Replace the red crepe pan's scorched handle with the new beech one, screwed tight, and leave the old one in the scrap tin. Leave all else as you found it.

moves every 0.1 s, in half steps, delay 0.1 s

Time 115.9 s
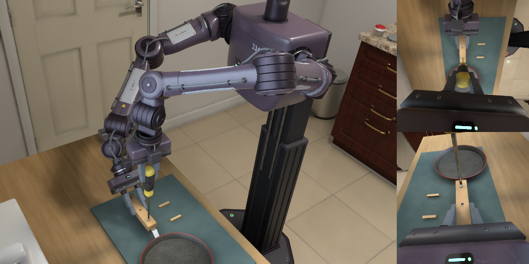C537 R473749476544568442420500440029e472660578 L480702466500600500581500559029e552609458

L501498502500386500500
L500498500500386500500
L502500500500388500500e491510502
L502500500500388500500e493502504
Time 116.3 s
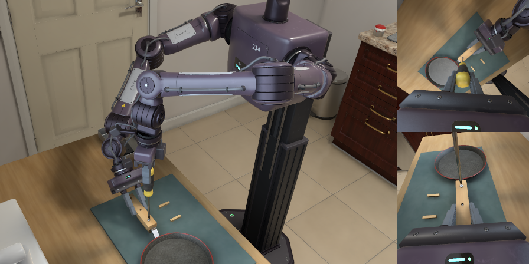C537 R473749476544568442420500440029e472660579 L480702465500600500507500600029e552614456

L501498502500388500500e493502504
L502498500500386500500e493502504
L502498500500386500500e493502504
L504498501498386500500e495500505
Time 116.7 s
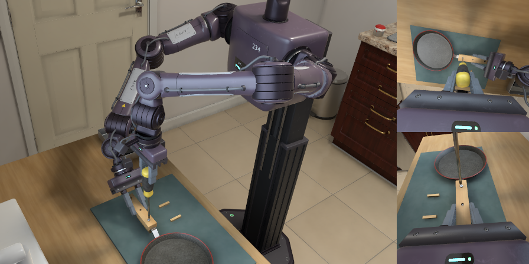C537 R473749476544568442420500440029e472660579 L480703465500600500428500569029e552613456

L506498501498388500500e495504503
L504498501500388500500e495504503
L503498503500386500500e493506502
L503498503500386500500e493502504
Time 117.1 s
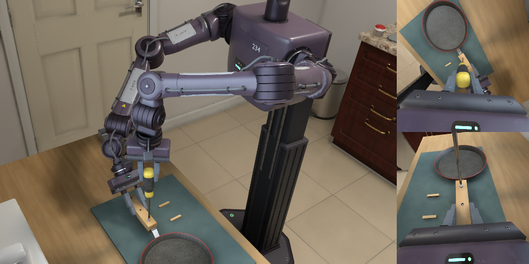C537 R473749476544568442420500440029e472660579 L481703465500600500400500501029e552613455

L505498503500386500500e495502503
L505498503500386500500e495502503
L503498503500388500500e495500505
L503498505500388500500e493504504
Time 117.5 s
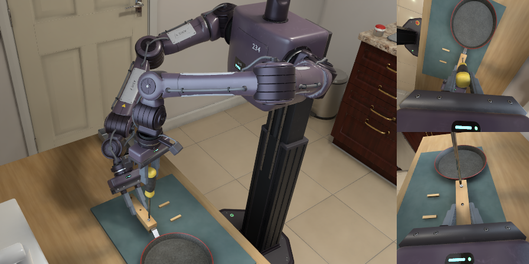C537 R473749476544568442420500440029e472660579 L481703465500600500444500417029e553613455

L503498505500386500500e493504502
L503498505500386500500e493506502
L503498505500394500500e493506502
L503498503500434500500
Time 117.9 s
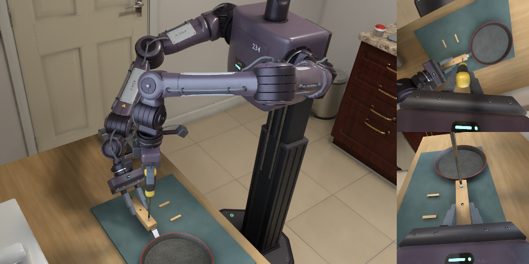C537 R473749476544568442420500440029e472660579 L481703465500600500527500404029e553613455

hold
hold
L501498502500500500500
L501500502
L501508502
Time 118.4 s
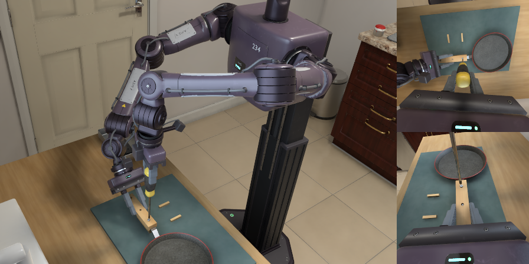C537 R473749476544568442420500440029e472660579 L481703465500600500545500411029e553614455

L501514502500508500500
L501510502500546500500
L502504500500588500500e490482516
L502504500500606500500
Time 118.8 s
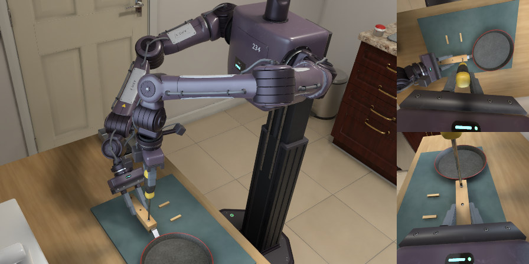C537 R473749476544568442420500440029e472660578 L481704465500600500531500405029e552614455

L502504500500610500500
L501504502498612500500
L501504502500614500500e491496510
L502504500500614500500e493506502
